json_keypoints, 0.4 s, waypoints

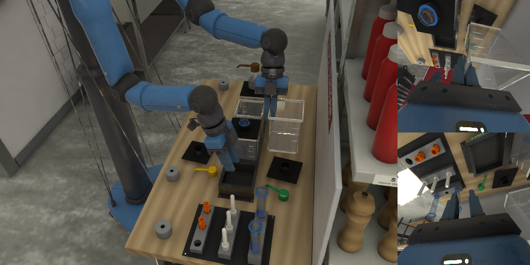R 493 -364 199, 30 -4 -95, 16 99 1, 26. L 583 -195 251, 2 -34 -94, 100 0 2, 7. Base. Camera 655 -1042 920, -26 71 -65, 96 26 -10
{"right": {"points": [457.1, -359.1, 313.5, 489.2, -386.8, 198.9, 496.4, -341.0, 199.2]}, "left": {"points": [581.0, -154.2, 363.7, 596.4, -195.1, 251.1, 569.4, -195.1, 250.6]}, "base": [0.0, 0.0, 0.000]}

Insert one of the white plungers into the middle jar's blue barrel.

{"right": {"points": [460.4, -468.7, 292.8, 492.5, -497.5, 178.5, 500.0, -451.8, 178.4]}, "left": {"points": [532.3, -232.1, 361.1, 544.5, -273.3, 248.6, 524.6, -273.2, 248.2]}, "base": [-0.3, -0.1, 0.000]}
